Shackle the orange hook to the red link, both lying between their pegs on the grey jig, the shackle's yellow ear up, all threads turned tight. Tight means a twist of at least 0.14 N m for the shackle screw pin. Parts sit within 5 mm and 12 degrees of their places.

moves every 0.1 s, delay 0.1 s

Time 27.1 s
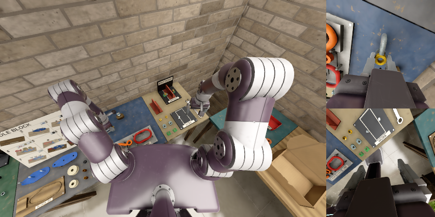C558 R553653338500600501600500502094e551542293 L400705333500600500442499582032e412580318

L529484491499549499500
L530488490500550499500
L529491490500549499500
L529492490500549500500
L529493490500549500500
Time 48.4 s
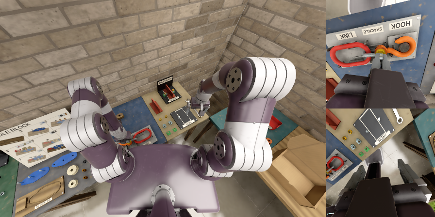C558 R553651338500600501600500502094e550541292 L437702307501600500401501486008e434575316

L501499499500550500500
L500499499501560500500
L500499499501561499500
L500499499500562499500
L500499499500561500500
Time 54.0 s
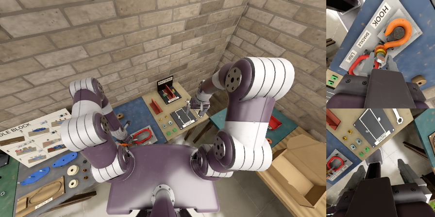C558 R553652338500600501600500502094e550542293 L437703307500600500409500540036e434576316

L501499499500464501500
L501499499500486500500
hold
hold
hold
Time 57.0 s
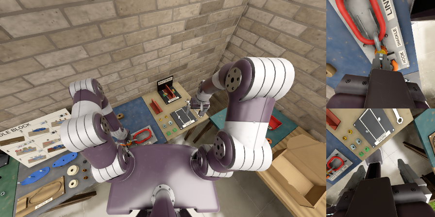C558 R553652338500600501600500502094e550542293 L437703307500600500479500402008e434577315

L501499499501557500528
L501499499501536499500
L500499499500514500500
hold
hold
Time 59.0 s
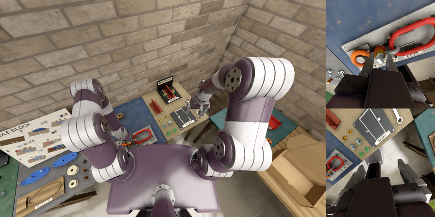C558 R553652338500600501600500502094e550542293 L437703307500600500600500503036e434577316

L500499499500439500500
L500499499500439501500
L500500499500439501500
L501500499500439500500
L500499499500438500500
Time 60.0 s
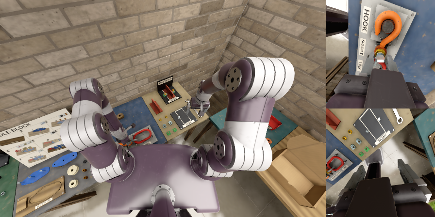C558 R553652338500600501600500502094e551542293 L437703307500600500435500576036e434577316

L500500499500439501500
L500499499500443501464
L500499499500464500500
L500499499500486500500
hold
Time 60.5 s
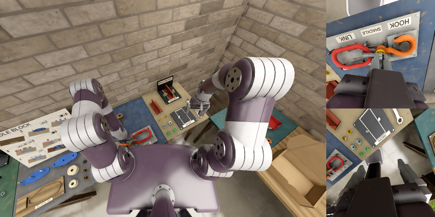C558 R553652338500600501600500502094e551542293 L437703307500600500400500492013e434577316

hold
hold
hold
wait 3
L500500500500525500500
L500500500500550500500
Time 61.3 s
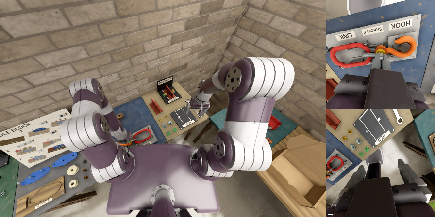C558 R553652338500600501600500502094e550542293 L437703307500600500401500490008e434577316

L500500499501561499500
L500500499501561499500
L500500499500561500500
L500500500500562500500
L500500499500561499500
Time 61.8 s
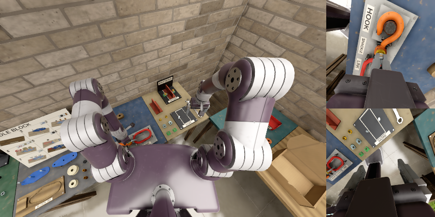C558 R553652338500600501600500502094e551542293 L437703307500600500446500584008e434577316

L500500499500561499500
L500500499501562500500
L501500499501561500500
L501500499500561500500
L500500499500562499500
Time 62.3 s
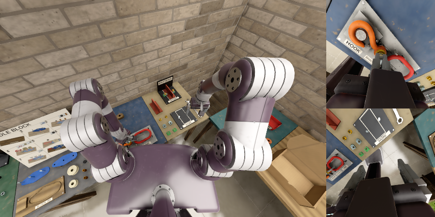C558 R553652338500600501600500502094e551542293 L437703307500600500552500585008e434577316

L500500499500562499500
L500500499500561500500
L500500499500561500500
L500500499500562499500
L500500498500561499500
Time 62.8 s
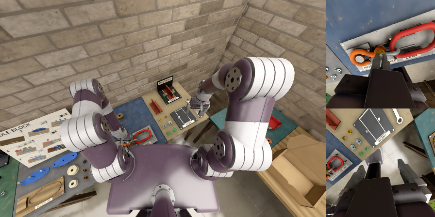C558 R553652338500600501600500502094e550542293 L437704307500600500599500489008e434577316

L500500498500561499500
L500500498500561500500
L500500498500562500500
L500500499500562499500
L499500499500561499500
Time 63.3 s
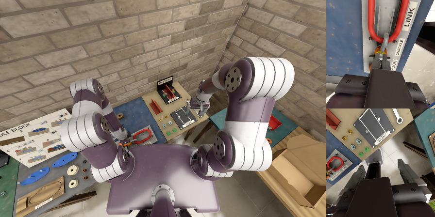C558 R553652338500600501600500502094e550542293 L437704307500600500534500406008e434577316

L499500499500562499500
L500500499501562500500
L500500499501561500500
L500500499500558500528
L499499499500537499500
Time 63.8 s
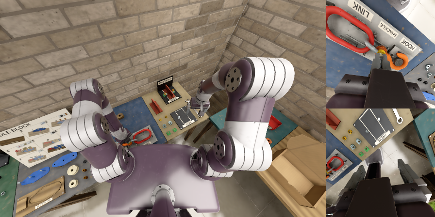C558 R553652338500600501600500502094e550542293 L437704307500600500430500429011e434577316

hold
L500499499
hold
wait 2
L500500499500475501500
L500500499500450501500
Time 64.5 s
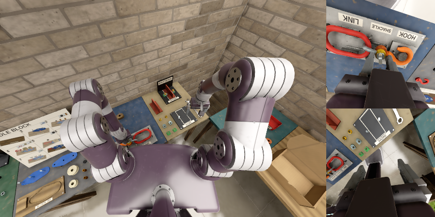C558 R553652338500600501600500502094e550542293 L437704307501600500416500445036e434577315

L500499499500440500500
L500499499500439500500
L501499499500439501500
L501499499500439501500
L500499500500439500500
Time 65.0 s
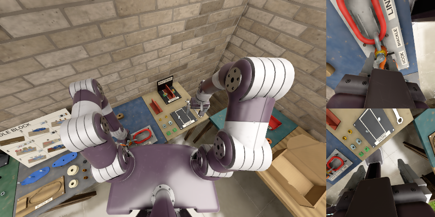C558 R553652338500600501600500502094e551542293 L437704307500600500503500400036e434577316

L500500499500439500500
L500500499499439500500
L500499499499438500500
L500499499500439501500
L501499499500443501464
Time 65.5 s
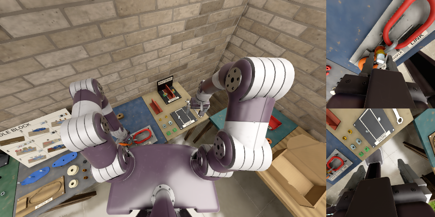C558 R553652338500600501600500502094e551542293 L437704307500600500586500449036e434577316

L501499499500463500500
L500499499500486500500
hold
L500500499
hold
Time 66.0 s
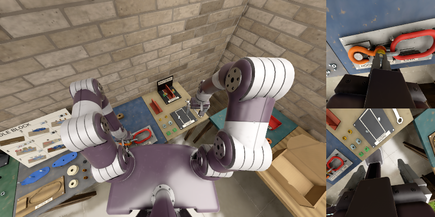C558 R553652338500600501600500502094e550542293 L437704307500600500599500513008e434577316

hold
L500500499500523500504
L500500499500547499500
L500500499500558499500
L500500499501557500500
L500500499501557500500
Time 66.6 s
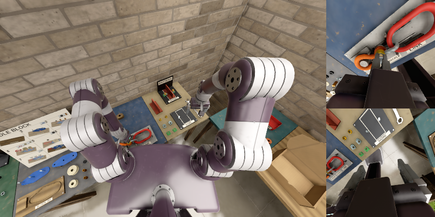C558 R553652338500600501600500502094e550542293 L437704307500600500591499459009e434577316

L500500499500558500500
L500500500500559499500
L500500500500558499500
L500500499501558499500
L500500499501557499500
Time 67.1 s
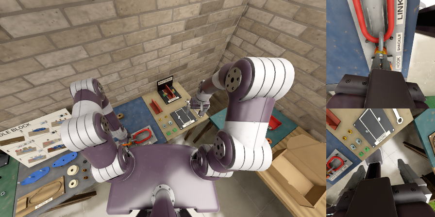C558 R553652338500600501600500502094e550542293 L437704307500600499509499400009e434577316

L500500500501558499500
L500500500500554499500
L500500499501535499500
L500500498501515500504
L499500497500505500504
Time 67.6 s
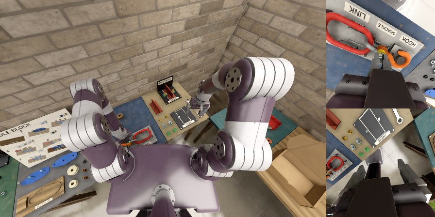C558 R553652338500600501600500502094e550542293 L437704307500600500428500431012e433577316

L499500498
hold
hold
L498500498500477500500
L497500497500456500500
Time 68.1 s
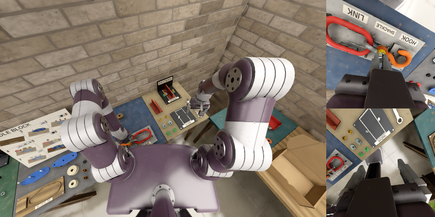C558 R553652338500600501600500502094e550542293 L437704307500600500428500431012e434577316

L497500497500465501504
L498500498499485501504
hold
L500500499500500500500
hold
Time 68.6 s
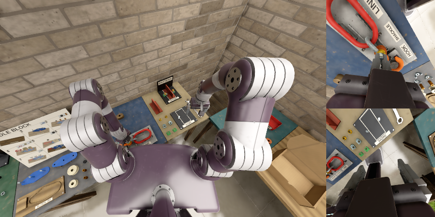C558 R553652338500600501600500502094e550542293 L437704307500600500461500408009e433577316

hold
L500500499500500500527
hold
hold
L500499499
